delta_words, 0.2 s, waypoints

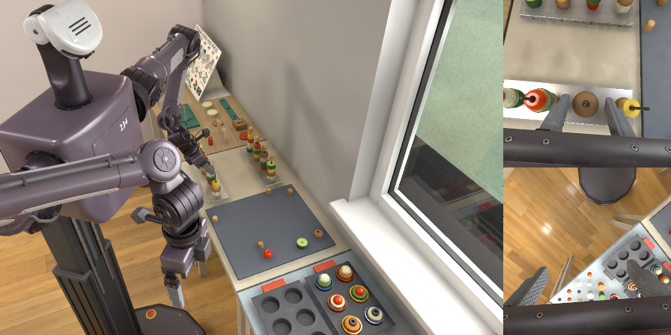R -123 688 477, 0 100 0, 27 0 96, 110. L -172 1060 1249, 46 87 20, 39 0 -92, 49. Base. Camera 1166, 0 65 76, 100 0 0

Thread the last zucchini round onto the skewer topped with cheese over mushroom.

R right 0 tipaway 0 L right 2 up 21 near 2 tipaway 0 B500500500
